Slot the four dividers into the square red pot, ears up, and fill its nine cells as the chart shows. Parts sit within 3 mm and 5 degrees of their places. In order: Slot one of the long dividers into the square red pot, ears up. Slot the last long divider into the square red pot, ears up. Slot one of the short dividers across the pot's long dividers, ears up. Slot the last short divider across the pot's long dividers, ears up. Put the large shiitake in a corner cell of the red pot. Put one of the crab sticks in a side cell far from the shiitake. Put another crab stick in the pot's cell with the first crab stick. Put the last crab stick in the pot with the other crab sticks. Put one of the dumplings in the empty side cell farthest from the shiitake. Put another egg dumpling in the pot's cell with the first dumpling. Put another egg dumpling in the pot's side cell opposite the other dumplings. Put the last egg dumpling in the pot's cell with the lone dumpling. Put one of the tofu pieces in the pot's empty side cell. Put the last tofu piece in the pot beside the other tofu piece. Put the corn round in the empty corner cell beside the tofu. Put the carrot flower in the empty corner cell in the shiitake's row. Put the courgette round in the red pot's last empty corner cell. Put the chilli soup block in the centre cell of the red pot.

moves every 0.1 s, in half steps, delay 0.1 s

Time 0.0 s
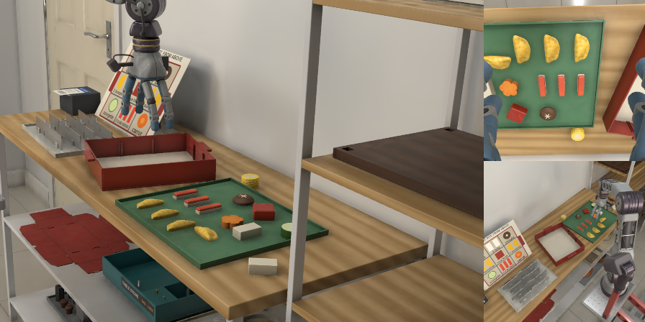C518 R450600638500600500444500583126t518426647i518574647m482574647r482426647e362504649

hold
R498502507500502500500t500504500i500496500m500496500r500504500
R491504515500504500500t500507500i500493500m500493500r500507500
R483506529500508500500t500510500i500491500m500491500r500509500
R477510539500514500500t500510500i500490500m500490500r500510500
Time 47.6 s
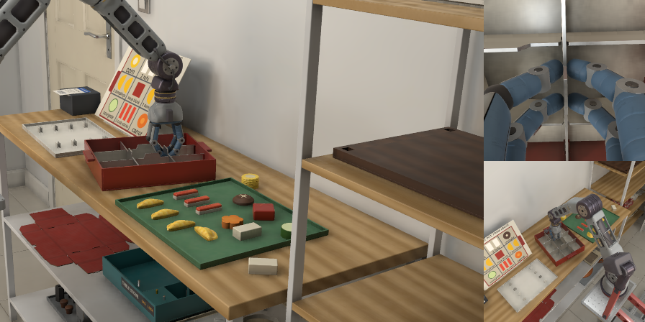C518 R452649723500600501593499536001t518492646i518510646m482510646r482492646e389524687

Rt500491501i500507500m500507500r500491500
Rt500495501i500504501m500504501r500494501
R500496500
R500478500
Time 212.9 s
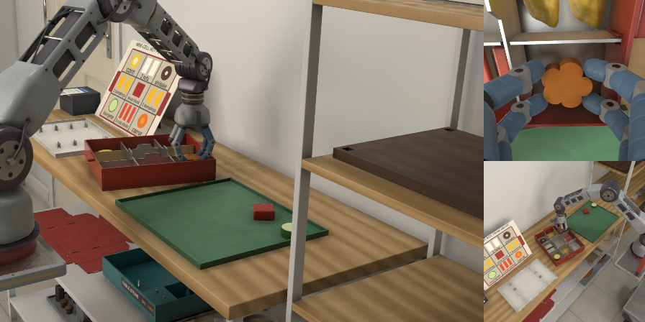C518 R471645707500600500594501535034t519475646i518526646m482526646r482475646e426534640

hold
Rt500501500i500499500m500499500r500501500
Rt500499500i500499500m500499500r500501500
Ri500501500m500501500r500499500
Rt500499500i500501500m500501500r500499500
Rt500499500i500502500m500502500r500498500
Rt500498500i500502500m500502500
Rt500498500r500498500
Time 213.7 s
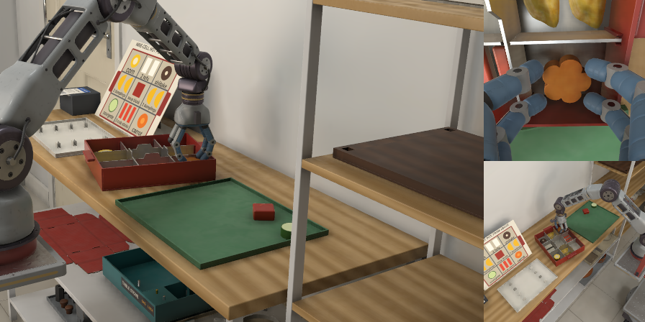C518 R471645707500600500594501535038t519474647i518527646m482527646r482473646e426534640

Rt500498500
R500494500i500501500
R500480500r500499500
R500470500
R500468500
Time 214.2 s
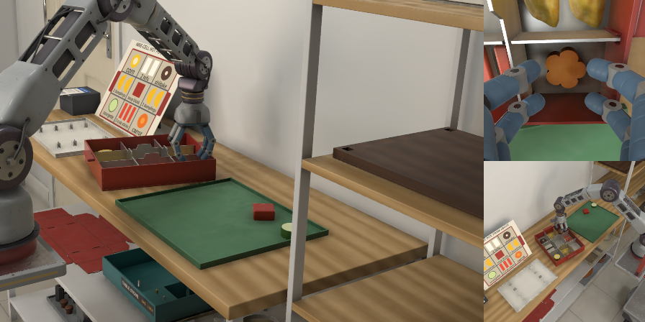C518 R471643707500600500594501535042t519471647i518529646m482528646r482471646e425533639

R500478500
R500488500
hold
hold
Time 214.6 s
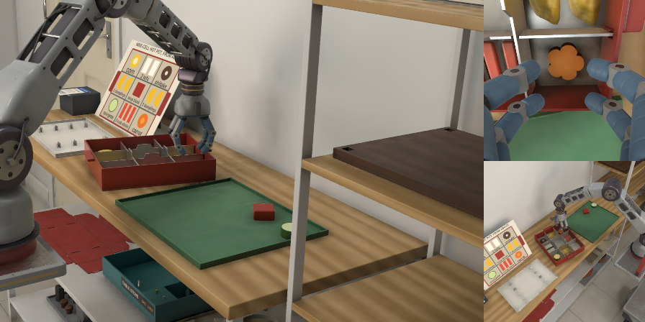C518 R471639707499600500594501535042t519471647i518529646m482529646r482471646e425532638

hold
R508500490t500496500i500504500m500504500r500496500
R515500478t500495500i500505500m500506500r500495500
R531500453500498500500i500505500
R544500431500494500500r500497500
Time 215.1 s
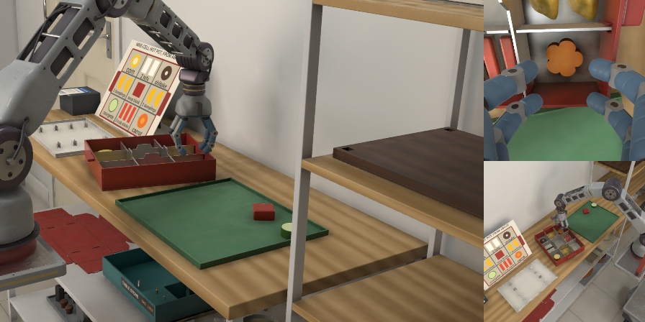C518 R473639704500600500594500535049t519467647i518532646m482532646r482468646e426531635

R558500413500494500500t500499500
R563500407500494500500
R564500403500494500500
R563500401500492500500
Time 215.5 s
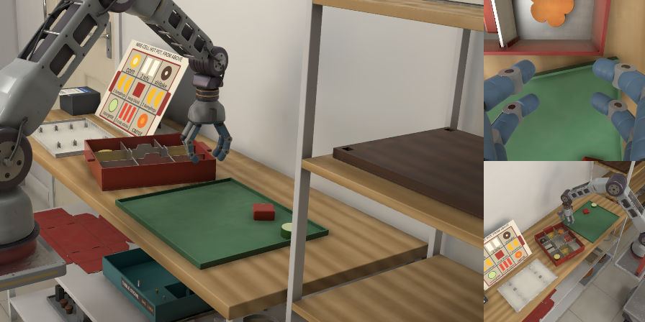C518 R483639689499600500592500539052t519466647i518534646m482534646r482466646e430527628

R564500403500492500500
R564500403500494500500
R564500403498494499500
R564498403498494499500
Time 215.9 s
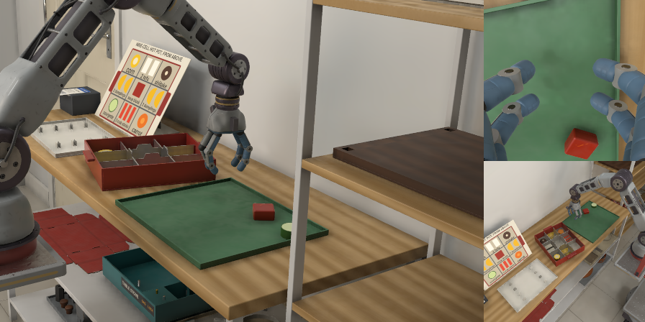C518 R497639667499600501590500544052t519466647i518534646m482534646r482466646e437524616

R564500403500492500500
R564500403500494500500
R564500403500494500500
R564500403499492498500
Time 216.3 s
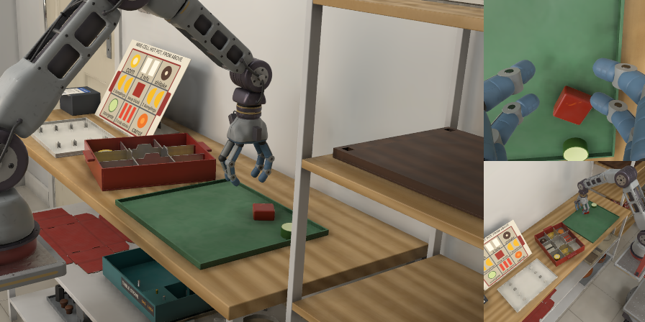C518 R510639647499600500588500548052t519466647i518534646m482534646r482466646e443524606

R566500402499492498500
R564500403498494499500
R564502403498494501500
R559502408500494500500
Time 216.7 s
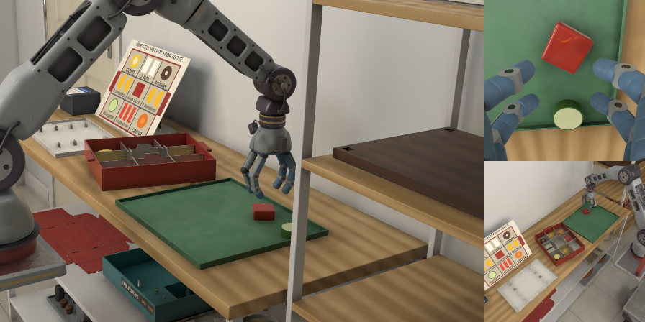C518 R523639628500600500585500552052t519466647i518534646m482534646r482466646e449526597

R549500425500494500500
R534498448
R523500467
R513500480
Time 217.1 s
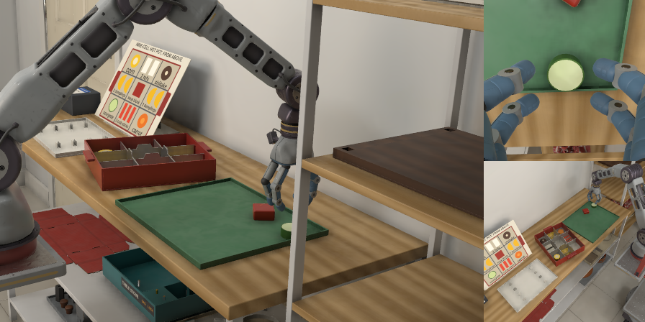C518 R532639614499600500583500555052t519466647i518534646m482534646r482466646e454529592

R506500490
R501500498
hold
R501500502500498500500
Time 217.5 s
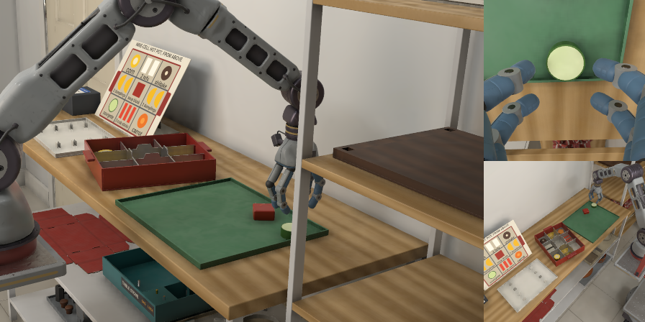C518 R533639612500600500584500555052t519466647i518534646m482534646r482466646e454529591

hold
R500500500
hold
R500510500
R501526502
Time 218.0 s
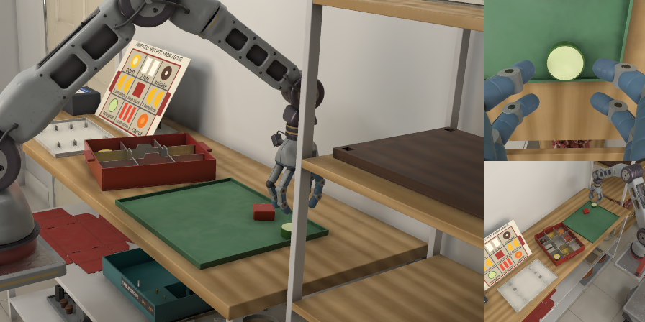C518 R533639612500600500583500556052t519466647i518534646m482534646r482466646e454529591

R501540502
R499546502
R500542500
R500534500
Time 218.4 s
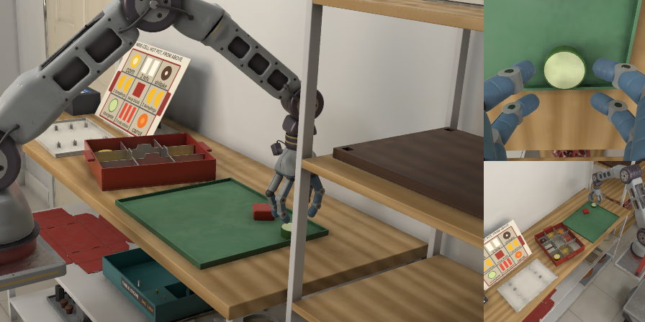C518 R533647612499600500583500556052t519466647i518534646m482534646r482466646e457533592

R500528500
R500526500
R500518500
R500510500
